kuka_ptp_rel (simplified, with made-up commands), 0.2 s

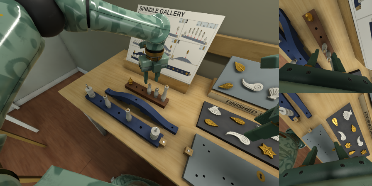R joints 122 64 -82 138 158 -125 71, 350 -244 208, 1 0 -100, 75 -66 1, 56. L joints 125 11 -117 81 141 -87 115, 556 41 122, 0 0 -100, 48 -88 0, 42. Torso joints 221. Base. Head 13 50. Camera 194 17 449, 63 14 -76, 22 -98 0

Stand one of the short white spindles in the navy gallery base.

L: PTP_REL {A1 -0.94, A2 0.38, A3 -0.35, A4 0.73, A5 -1.49, A6 1.21, A7 -0.02}
